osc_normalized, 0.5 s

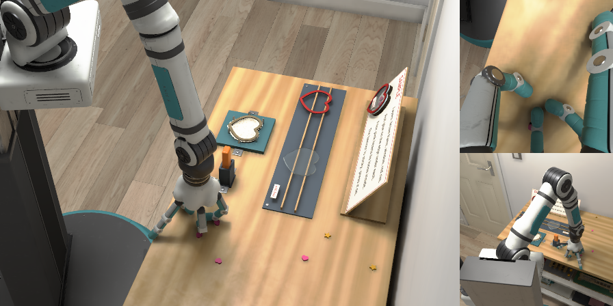R 387 -252 -4, -2 6 -100, 71 -71 -5, 26, tips 0 -21 133, 104 -38 136, 12 17 132, -11 17 132, -111 -36 131. Base. Camera 409 -1326 1273, 4 71 -70, 100 -6 -1

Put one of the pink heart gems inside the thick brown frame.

[-0.020, -0.003, 0.006, -0.015, -0.001, 0.042, 0.64, 0.000, 0.000, 0.000, 0.005, 0.007, -0.004, 0.000, 0.000, 0.000, -0.008, -0.001, 0.004, 0.000, 0.000, 0.000, 0.000, 0.000, 0.000]
